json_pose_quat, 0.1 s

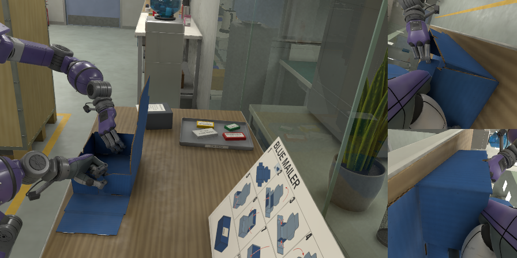R 540 -123 48, 88 -1 -48, 3 100 4, 0, tips 17 40 107, 19 54 109, 7 45 63, -10 43 56. L 528 119 30, 55 -7 -83, 7 100 -4, 14, tips 15 -35 122, 21 -64 125, 4 -63 125, -12 -60 121. Base. Camera 715 -982 636, 6 90 -42, 100 -3 8
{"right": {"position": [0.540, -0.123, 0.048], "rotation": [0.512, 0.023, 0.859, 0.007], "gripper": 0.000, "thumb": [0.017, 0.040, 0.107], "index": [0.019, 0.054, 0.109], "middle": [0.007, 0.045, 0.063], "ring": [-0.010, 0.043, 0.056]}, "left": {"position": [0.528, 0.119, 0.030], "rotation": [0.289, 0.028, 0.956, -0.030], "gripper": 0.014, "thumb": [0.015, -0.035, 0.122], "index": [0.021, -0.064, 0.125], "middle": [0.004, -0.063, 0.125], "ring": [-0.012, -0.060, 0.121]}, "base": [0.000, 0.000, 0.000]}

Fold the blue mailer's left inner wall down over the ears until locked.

{"right": {"position": [0.540, -0.123, 0.041], "rotation": [0.528, 0.023, 0.849, 0.004], "thumb": [0.020, 0.055, 0.097], "index": [0.022, 0.039, 0.099]}, "left": {"position": [0.530, 0.122, 0.031], "rotation": [0.288, 0.043, 0.951, -0.101], "gripper": 0.000, "thumb": [0.019, -0.061, 0.111], "index": [0.020, -0.045, 0.118], "middle": [0.004, -0.050, 0.120], "ring": [-0.011, -0.055, 0.119]}}
